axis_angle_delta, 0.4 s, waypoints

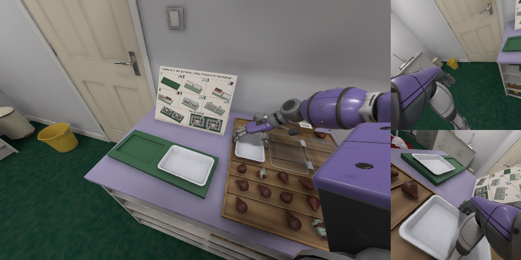R 373 -499 811, 0 0 -100, 78 62 0, 96, tips 15 -21 118, 21 114 119, 4 114 121, -13 114 117. L 349 471 1113, 0 0 -100, -100 0 0, 96, tips 15 12 123, 21 -106 124, 4 -106 125, -13 -107 122. Base. Head -34 42. Camera 166 -47 1284, 61 -42 -68, -56 -83 0

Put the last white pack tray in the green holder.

right position: 0.4 0.5 5.4; rotation: 0.32 0.57 -0.76 0.3; thumb: -0.1 0.4 0.1; index: 0.0 -0.6 0.3; middle: 0.1 -0.4 0.1; ring: 0.0 -0.1 0.0
left position: 0.0 0.0 0.0
base: 0.0 0.0 0.0
head: 0.1 0.0
